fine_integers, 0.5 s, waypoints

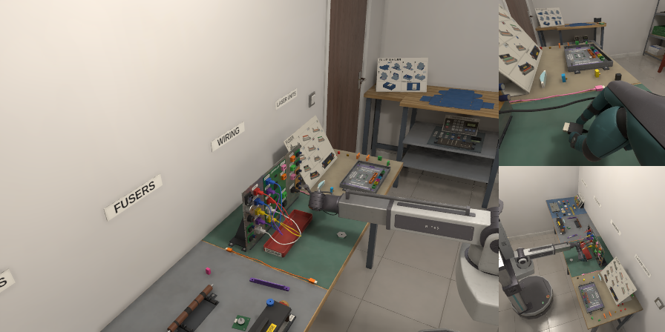R 722 -261 910, 48 -42 -77, -66 -75 0, 0, tips 16 34 122, 16 61 122, 7 32 72, -8 29 65, -17 31 57. Base. Camera 428 1257 1964, 34 -81 -47, -93 -35 -6
72203,-26148,90987,25713,-9598,9332,0,1557,3442,12220,1589,6106,12203,708,3229,7154,-773,2896,6467,-1699,3094,5733,0,0,0

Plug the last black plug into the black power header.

77902,-23010,92453,27976,-4954,10238,50,1764,5263,11521,1901,4410,11705,706,3228,7037,-807,2928,6326,-1618,3092,5814,-4,-12,0
